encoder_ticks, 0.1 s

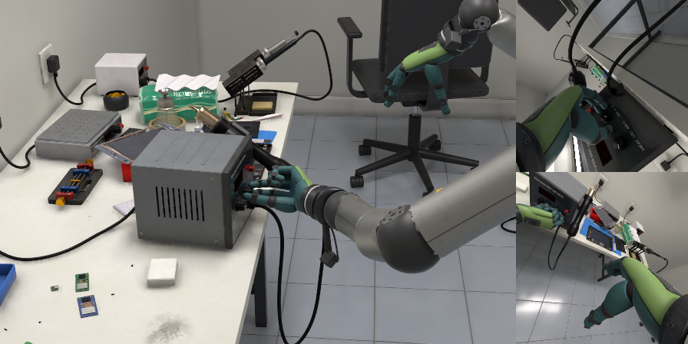R joints 40 30 -32 114 32 -95 32, 552 -159 200, 0 0 -100, 99 17 0, 96, tips 15 -12 123, 21 106 124, 4 106 125, -13 107 122, -28 104 102. L joints 49 27 -78 70 -52 -33 19, 742 146 79, 92 39 0, -38 91 18, 34, tips 15 -22 124, 24 -72 126, 7 -72 125, -10 -40 66, -22 -39 60. Camera -164 1314 852, 54 -71 -44, -80 -59 -3
2500,2389,1684,3341,2409,970,2408,96,15,-12,123,21,106,124,4,106,125,-13,107,122,-28,104,102,2603,2357,1156,2845,1456,1672,2260,34,15,-22,124,24,-72,126,7,-72,125,-10,-40,66,-22,-39,60

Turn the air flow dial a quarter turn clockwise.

2500,2389,1684,3341,2409,970,2408,96,15,-12,123,21,106,124,4,106,125,-13,107,122,-28,104,102,2604,2357,1156,2845,1456,1673,2260,32,15,-25,124,24,-69,126,7,-69,125,-10,-40,66,-21,-39,60
